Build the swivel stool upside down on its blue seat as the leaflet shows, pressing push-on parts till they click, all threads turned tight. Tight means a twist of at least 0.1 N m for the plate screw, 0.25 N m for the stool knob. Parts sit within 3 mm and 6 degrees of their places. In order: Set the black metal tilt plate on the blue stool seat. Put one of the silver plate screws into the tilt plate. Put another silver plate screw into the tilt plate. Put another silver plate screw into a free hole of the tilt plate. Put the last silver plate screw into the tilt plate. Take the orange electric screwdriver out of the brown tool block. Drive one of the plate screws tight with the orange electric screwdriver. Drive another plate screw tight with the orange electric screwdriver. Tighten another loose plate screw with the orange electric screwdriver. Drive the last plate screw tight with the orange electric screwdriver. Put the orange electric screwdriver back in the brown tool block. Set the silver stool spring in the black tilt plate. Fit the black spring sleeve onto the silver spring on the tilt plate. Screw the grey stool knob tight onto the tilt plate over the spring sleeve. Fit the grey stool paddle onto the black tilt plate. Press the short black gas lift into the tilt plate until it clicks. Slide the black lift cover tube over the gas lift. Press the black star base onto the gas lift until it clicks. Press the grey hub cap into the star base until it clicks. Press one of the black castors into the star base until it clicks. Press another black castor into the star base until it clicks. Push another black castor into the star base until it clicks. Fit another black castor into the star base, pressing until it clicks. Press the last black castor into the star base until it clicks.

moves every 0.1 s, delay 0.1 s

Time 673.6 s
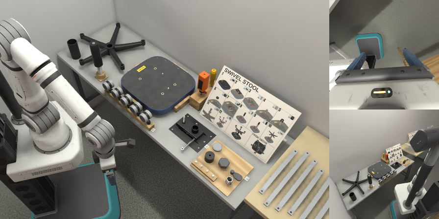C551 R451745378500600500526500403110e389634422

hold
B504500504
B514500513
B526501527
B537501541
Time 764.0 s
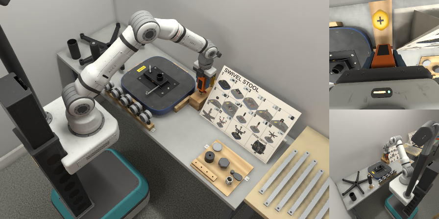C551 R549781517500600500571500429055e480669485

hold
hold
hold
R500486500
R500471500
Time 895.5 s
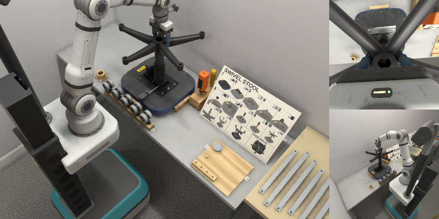C551 R495735544500600500571500430074e438641481

R499503499
R499503499
R499503499
R499503499
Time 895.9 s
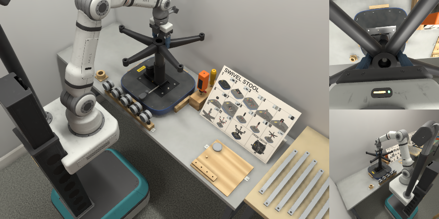C551 R495737544500600500571500430074e438642482

R500503499
R499503499500500501500
R499503499
R499506499
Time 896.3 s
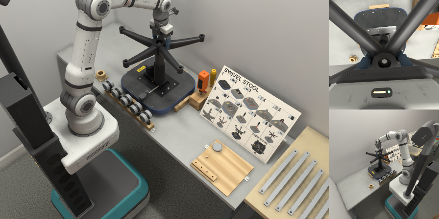C551 R496739544500600500571500430074e439642482

R499508499
R499511499
R499513499
R499515499
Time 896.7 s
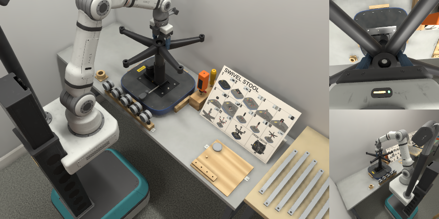C551 R496739544500600500571500430074e439642482

R499517499
R499520499
R500498500
hold
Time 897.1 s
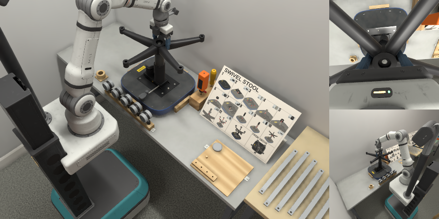C551 R496739544500600500571500430074e439642483

hold
hold
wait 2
R500497500
hold
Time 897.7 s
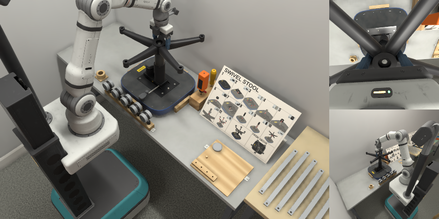C551 R496739544500600500571500430074e439642482

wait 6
R500500500500500500519
hold
hold
hold
hold
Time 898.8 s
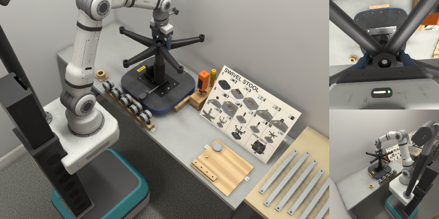C551 R496739545500600500571500430093e439642482

hold
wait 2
R499494499
R499488499
R499479499
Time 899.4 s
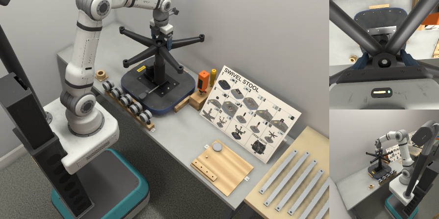C551 R496739544500600500571500430093e439642482

R501474498
R508470493
R517472485500500500472
R531483472
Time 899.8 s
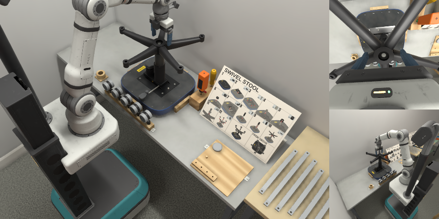C551 R497727542500600500571500430093e437640478

R543496460
R549509453
R549517452
R547524452
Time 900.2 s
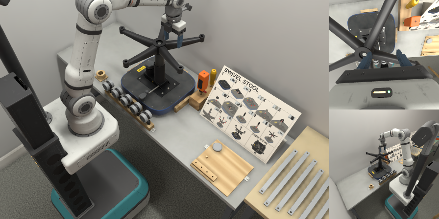C551 R512726529500600501571500430067e441641475

R545528452
R541533452
R538537452
R533541452
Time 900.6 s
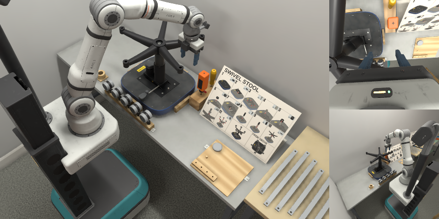C551 R532738507500600501571500430065e456646471

R529545453
R524548454
R522550453
R521550453
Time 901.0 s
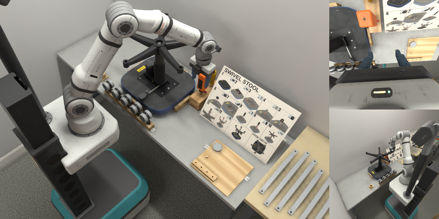C551 R542754491500600501571500430065e465650467

R521549452
R521548452
R522547452
R523547452
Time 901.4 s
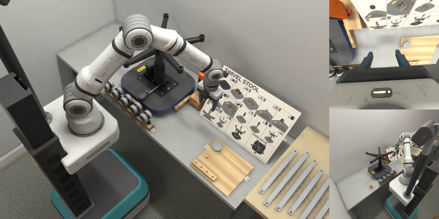C551 R551774471500600500571500430065e478659461

R522547453
R521548457
R518548463
R513541475
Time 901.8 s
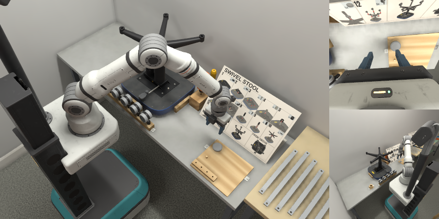C551 R561795451500600500571500430065e494677450

R508532485
R504520494
R501513498
R500506500500500500500
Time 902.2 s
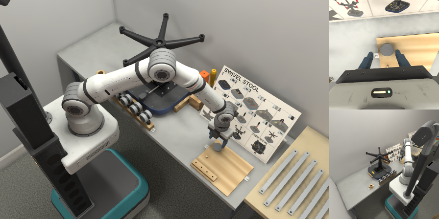C551 R564807445500600500571500430065e498683448

hold
hold
hold
hold
hold
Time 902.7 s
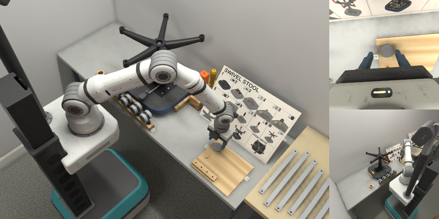C551 R564808445500600500571500430065e498684448

hold
hold
R501500500
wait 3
R502507496
R504514492
R503517493
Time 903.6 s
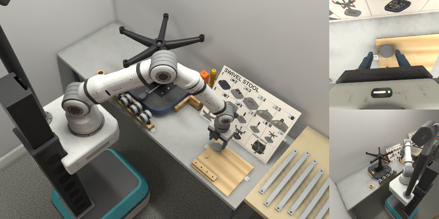C551 R564809445500600500571500430065e499685448

R501514498
R500507501
R500503500
hold
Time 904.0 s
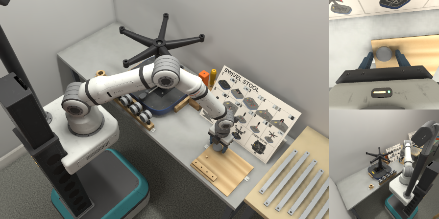C551 R565815443500600500571500430065e501690447

R500500500500500500460
R500500500500500500460
R500500500500500500460
R500499500500500500460
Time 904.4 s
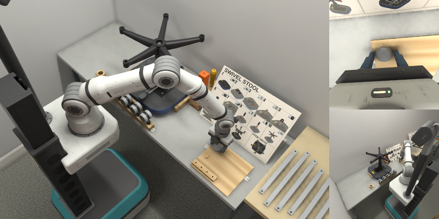C551 R565815443500600500571500430053e501690447

R500499500500500500460
R500500500500500500490
R500500500500500500490
R500500500500500500490
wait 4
R499488501
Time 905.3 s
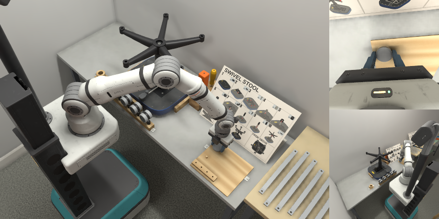C551 R566815443500600500571500430046e501690447

R498475503
R494459513
R488452524
R482448535
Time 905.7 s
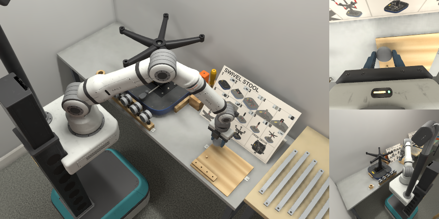C551 R563801448501600500571500430046e495679450

R478449542
R477451546
R476453547500500501500
R476454547
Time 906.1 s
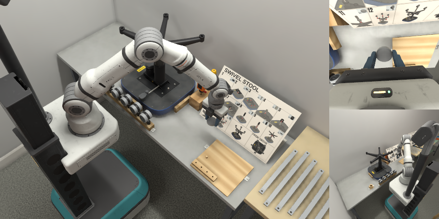C551 R555783463501600500571499430046e486667456

R477454548
R477453548
R477452547
R478450545
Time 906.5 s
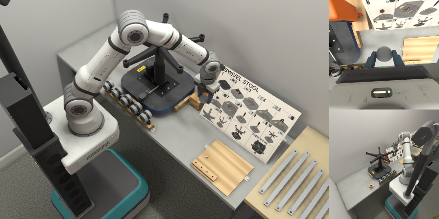C551 R545764482500600500571500430046e472655465

R478450545
R476451545
R472453545
R469456545
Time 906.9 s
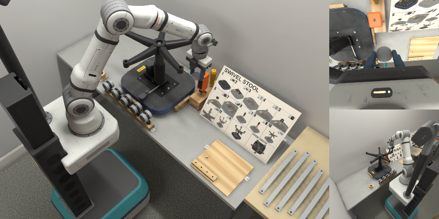C551 R536745501500600500571500430046e459647469

R466459546
R462462546
R459465546
R457469546
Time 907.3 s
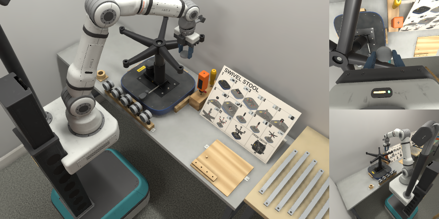C551 R521728519500600500571500430046e447642473

R456475547
R455483546
R457492542500500500500
R468504531
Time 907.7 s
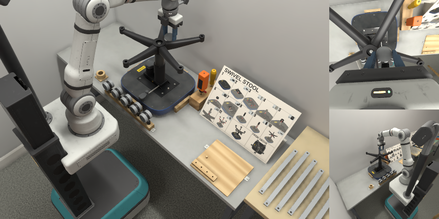C551 R503719537500600500571500430046e438640476

R480513519
R492516508
R497512503
R499506500
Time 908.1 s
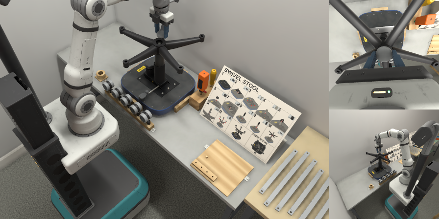C551 R496724545500600500571500430046e436640479

R500503499
hold
hold
hold
R496503496
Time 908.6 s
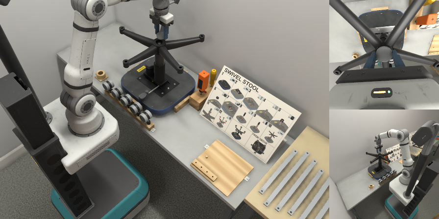C551 R496725544500600500571500430046e436640479

R493507493
R493509492
R495510494
R498507497
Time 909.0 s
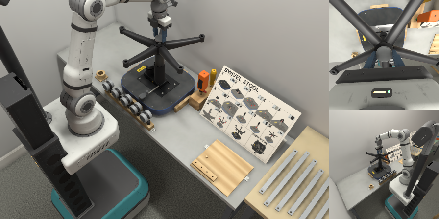C551 R493728542500600500571500430046e435640478

hold
R500500500
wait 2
R500501500
R500503500
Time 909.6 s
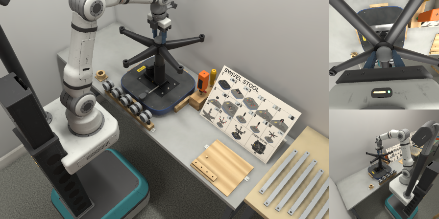C551 R493729542500600500571500430046e435639477

R500505500
R500506500
R499506500
R500506499
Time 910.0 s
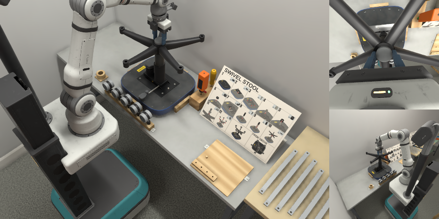C551 R493731542500600500571500430046e435640478

R500507499
R500509499
R500511499
R500513498
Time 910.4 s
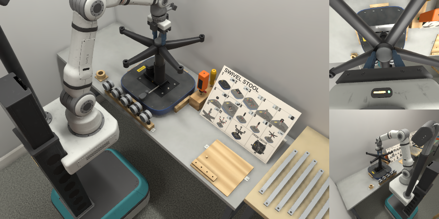C551 R493731542500600501571500430046e435640478

R500516498
R501501501500500500500
R501500500
hold
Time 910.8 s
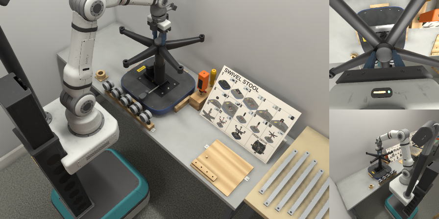C551 R493732542500600501571500430046e435640478

R501500500500500500500
hold
hold
R500500499499500500516
hold
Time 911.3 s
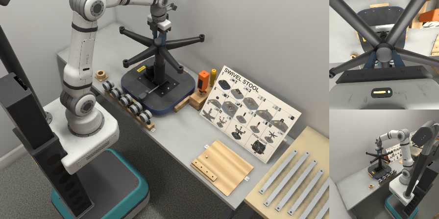C551 R493732542501600500571500430049e435640478

hold
hold
hold
hold
R500493500
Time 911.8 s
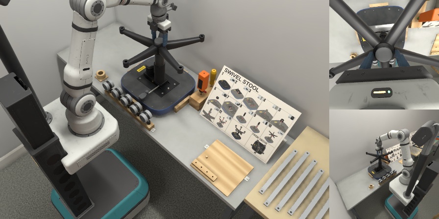C551 R493732542500600500571500430062e435640478

R500484498500501500500
R499476491499504501500
R497476481498507502504
R495485465497512504500
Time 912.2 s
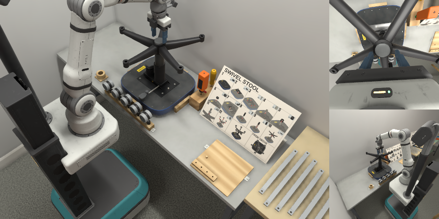C551 R493725539500600499569500427062e434639476

R492498449496517505500
R490510440495522507500
R489518439495525509500
R489525442495527510500
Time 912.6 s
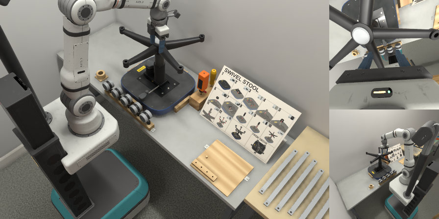C551 R489725519491599495548500412066e429636467

R488529444496528511500
R487534449497529511500
R488538454498530512500
R491545461499531512500
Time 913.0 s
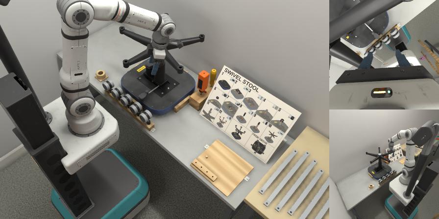C551 R485738498474597498510501401066e429635461

R494549467500530512500
R497552471501529512500
R500553472502529511500
R502554472503528509500
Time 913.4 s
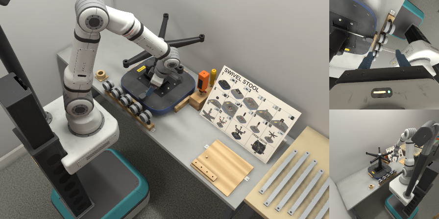C551 R483761483459590516464500407066e447640459

R502554474504526508500
R500554479504522507500
R498552485504518505500
R496541493503513503500
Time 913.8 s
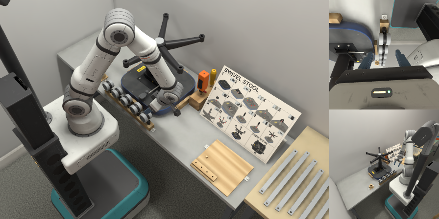C551 R483783474458584535436500423066e468651453

R494528499502508502500
R494517503501504501500
R496511503500502500500
R498505502
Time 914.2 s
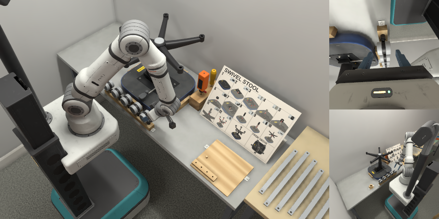C551 R482791475459582540430500429066e475656451

hold
hold
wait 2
R498505502
R495512505
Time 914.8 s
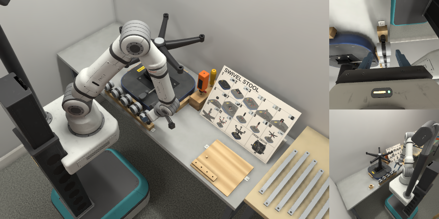C551 R481792475459582540430500429066e475656452

R490522510
R486527513
R487524512
R491517508
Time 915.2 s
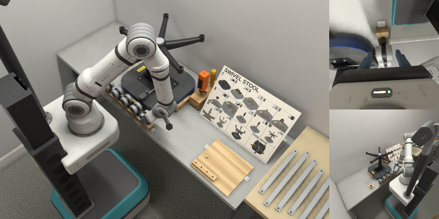C551 R478800479459582540430500429066e481662454

R495509504
hold
hold
R500499500500500500460
